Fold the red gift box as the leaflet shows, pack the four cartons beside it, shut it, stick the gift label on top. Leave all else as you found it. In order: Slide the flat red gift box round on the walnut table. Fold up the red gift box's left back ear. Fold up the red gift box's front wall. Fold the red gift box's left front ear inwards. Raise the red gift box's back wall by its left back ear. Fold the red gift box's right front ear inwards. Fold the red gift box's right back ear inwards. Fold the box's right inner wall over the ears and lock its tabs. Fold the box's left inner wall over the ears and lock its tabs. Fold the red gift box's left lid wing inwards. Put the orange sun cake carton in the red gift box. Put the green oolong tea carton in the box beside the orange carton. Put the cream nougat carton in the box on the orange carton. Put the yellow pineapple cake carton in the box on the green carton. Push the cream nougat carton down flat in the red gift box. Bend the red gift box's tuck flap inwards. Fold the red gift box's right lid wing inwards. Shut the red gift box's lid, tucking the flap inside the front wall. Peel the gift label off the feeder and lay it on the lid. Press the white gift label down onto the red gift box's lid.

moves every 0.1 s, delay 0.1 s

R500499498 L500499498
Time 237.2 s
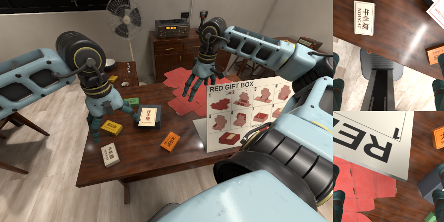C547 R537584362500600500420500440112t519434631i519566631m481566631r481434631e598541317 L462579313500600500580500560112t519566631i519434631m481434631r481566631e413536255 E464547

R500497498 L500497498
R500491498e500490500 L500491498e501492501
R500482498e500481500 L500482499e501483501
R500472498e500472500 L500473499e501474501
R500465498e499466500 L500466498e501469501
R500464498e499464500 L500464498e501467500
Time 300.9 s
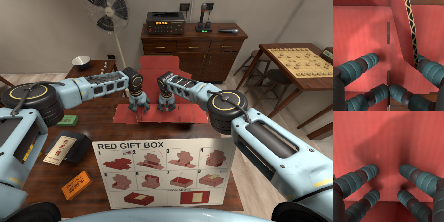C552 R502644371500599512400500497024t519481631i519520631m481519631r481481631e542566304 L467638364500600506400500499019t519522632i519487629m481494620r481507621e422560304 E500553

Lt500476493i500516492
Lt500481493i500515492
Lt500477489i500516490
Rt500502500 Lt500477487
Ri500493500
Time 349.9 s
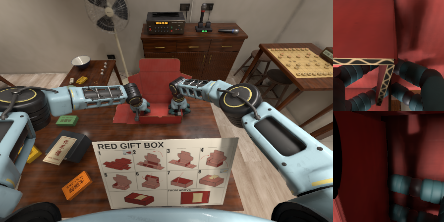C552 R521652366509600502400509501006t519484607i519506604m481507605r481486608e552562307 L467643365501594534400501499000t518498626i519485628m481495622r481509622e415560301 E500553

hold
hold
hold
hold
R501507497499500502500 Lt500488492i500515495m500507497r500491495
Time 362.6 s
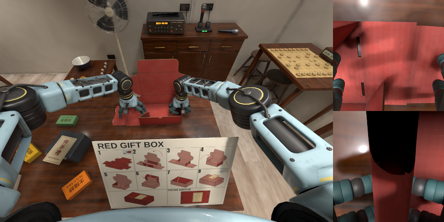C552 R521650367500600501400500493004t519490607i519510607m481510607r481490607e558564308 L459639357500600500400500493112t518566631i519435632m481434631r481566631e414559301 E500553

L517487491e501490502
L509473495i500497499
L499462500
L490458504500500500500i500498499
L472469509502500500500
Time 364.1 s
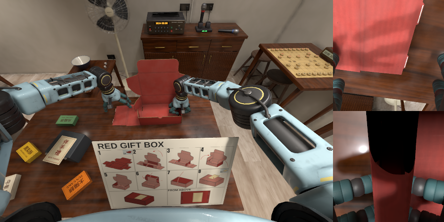C552 R521650367500600501400500493004t519490607i519510607m481510607r481490607e558564308 L436637367499599514402502479112t518566631i519434631m481434631r481566631e405557295 E500553

L540506499500506501500
L542502498500511501500e517499510
L542500499500513502500e520498512
L541500502500510502500e522498511
L539501505500506501500e524502512
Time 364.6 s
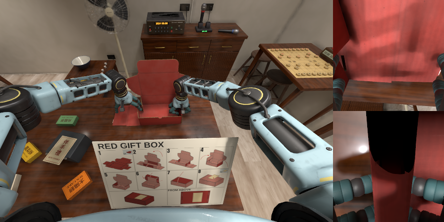C552 R521651367500600501400500493004t519490607i519510607m481510607r481490607e558565307 L452638366499599514400500490112t518566631i519434631m481436632r481566631e412558300 E500553

L534501511m500498499e526503511
L528501515
L518500513
L510501508m500498499
L504501504m500498499
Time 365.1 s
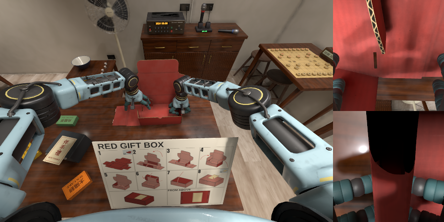C552 R521651367499600501400500493004t519490607i519510607m481510607r481490607e558565307 L461638370499599514400500493112t518566631i519434631m481435631r481566631e421559304 E500553

hold
hold
Lm500498500
L501493502
L501479502
L498465501
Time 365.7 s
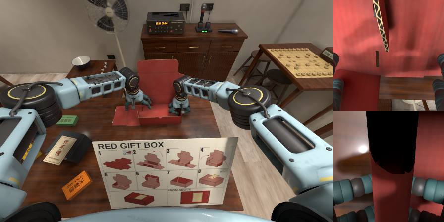C552 R521651367499600501400500493004t519490607i519510607m481510607r481490607e558565307 L462637370499599515400500493112t518566631i519434631m481433631r481566631e421559304 E500553

L493456499499500500500
L480460495497500499500m500501500
L462474489494500498500e469486487
L445488485492500498500e462491480
L435497482491500498500m500501500e460495476
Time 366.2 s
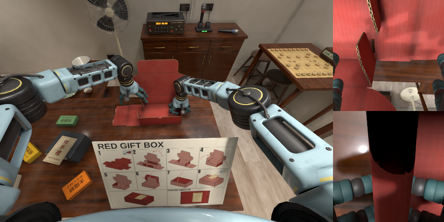C552 R521651367499600501400499493004t519490607i519510607m481510607r481490607e558565307 L454623368500599512400501493112t518566631i519434631m481433631r481566631e411552300 E500553

L431503482491500499500e465498478
L430507483492500502500
L431511486493500507500
L432516489495500513500
L436518493496500516500
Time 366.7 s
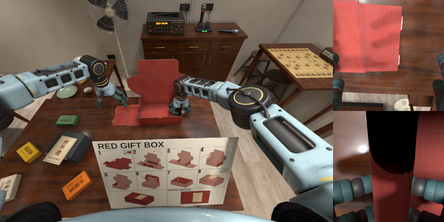C552 R521651367499600501400500493004t519490607i519510607m481510607r481490607e558565307 L427625361498600502400498493112t518566631i519434631m481434631r481566631e399552291 E500553

L442518496498499517500
L456515498498500515500
L473509500
L488505501
hold
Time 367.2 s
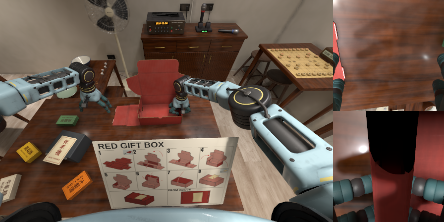C552 R521651367499600501400500493004t519490607i519510607m481510607r481490607e558565307 L408630358480598499402480493112t518566631i519434631m481434631r481566631e398553290 E500553

hold
hold
L501515501e503502502
L501528501
L503534501
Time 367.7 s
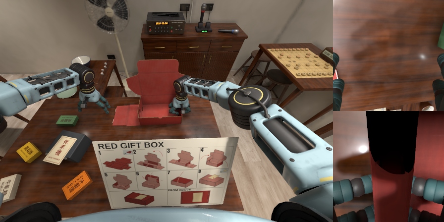C552 R521651367499600501400500493004t519490607i519510607m481510607r481490607e558565308 L407632358479598499402479493112t518566631i519434631m481434631r481566631e399554291 E500553

L505531502
L509522502
L512514502
L514507502
L513503502
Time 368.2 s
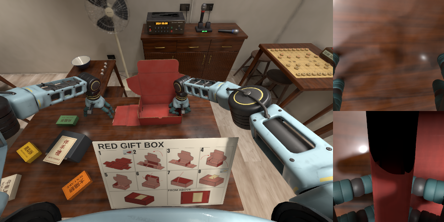C552 R521651367500600501400500493004t519490607i519510607m481510607r481490607e558565307 L409642359479598499402479493112t518566631i519434631m481434631r481566631e402558293 E500553

L510501502
hold
L506502502500500500500i500496499m500496499
Li500494498
Li500493498m500493498
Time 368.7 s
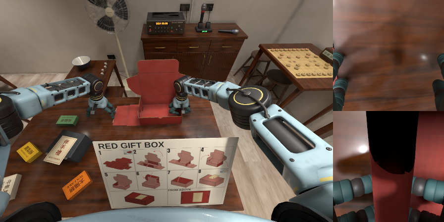C552 R521651367500600501400500493004t519490607i519510607m481510607r481490607e558565308 L412642359479598499402479493110t518566631i519439633m481439633r481566631e403558293 E500553

Li500491497m500492497
Li500490497m500491497
Li500489496m500490496
L503501501i500488495m500489495
L504500501i500488495m500488495
L504499502i500487494
L505497502i500487494m500488494
L505495502i500486494m500487494
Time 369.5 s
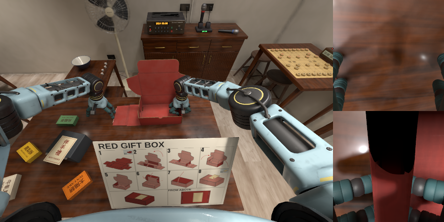C552 R521651367500600501400500493004t519490607i519510607m481510607r481490607e559565308 L411642359479598499403479493112t518566631i519437632m481437632r481566631e403558293 E500553

L505493502i500486494
L506491502i500485493m500487494
L507489502m500487494
L508487502i500485493m500486494
L509485502i500485493
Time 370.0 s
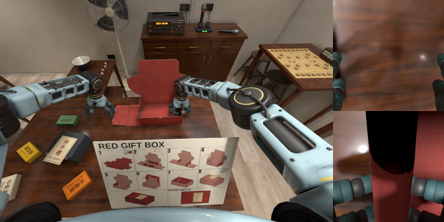C552 R522651367499600501400500493004t519490607i519510607m481510607r481490607e559565308 L412638359478598499403478493112t518566631i519436632m481436632r481566631e402557293 E500553

L511483502i500484492
L513482502m500486493
L515483502i500484492m500486493
L517484503m500486493
L518486503
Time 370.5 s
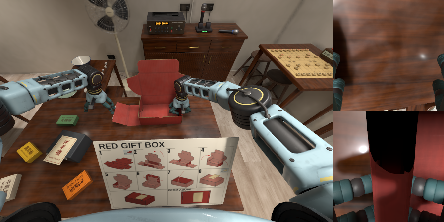C552 R522651367499600501400500493004t519490607i519510607m481510607r481490607e559565308 L415631359479598499403479493112t518566631i519434631m481434631r481566631e401554293 E500553

L519488503i500485492
L515491503e504494504
L509493502e502493502
L497498501i500491495m500493496
L484503501i500496498m500498498
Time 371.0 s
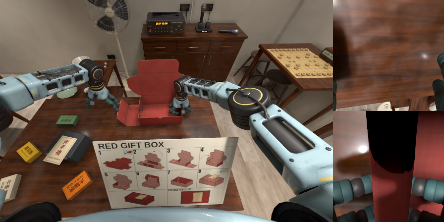C552 R521651367499600501400499493004t519490607i519510607m481510607r481490607e558565307 L418627359480598499402480493112t518566631i519422625m481423626r481566631e401552293 E500553

L474512500i500508505m500507504
L470525499i500512506m500511505
L475535499i500512506m500510505
L484542500
L495537501500500499500
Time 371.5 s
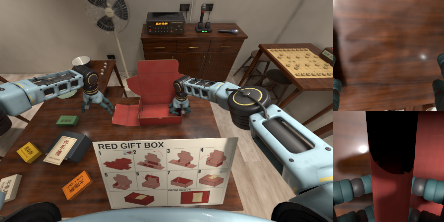C552 R521651367499600501400500493004t519490607i519510607m481510607r481490607e558565307 L408636359480598499402479493112t518566631i519432630m481432630r481566631e400556291 E500553

L505525501500500498500
L512510502501500495500
L515498502501500493500
L517490502501500492500
L518486502500500492500
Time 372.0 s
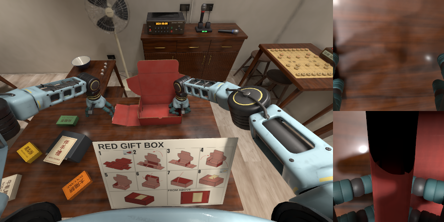C552 R521651367500600501400500493004t519490607i519510607m481510607r481490607e558565307 L411641359486599500401486493112t518566631i519435631m481435631r481566631e400558291 E500553

L521487503
L522494503500500498500e505495506
L525503503500500502500i500498499
L528512503499500505500i500496499m500497499
L527514504499500508500i500496499
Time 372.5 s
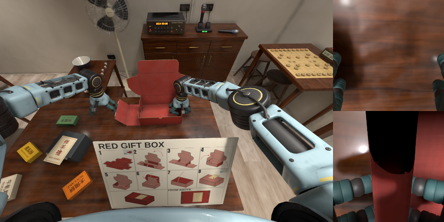C552 R521651367499600501400499493004t519490607i519510607m481510607r481490607e558565307 L420639359489599500401489493112t518566631i519435632m481435631r481566631e402557293 E500553

L525512503499500509500i500497499m500498499
L520509502500500507500i500498499
L513506502500500505500i500500499
L506503501i500501500
hold
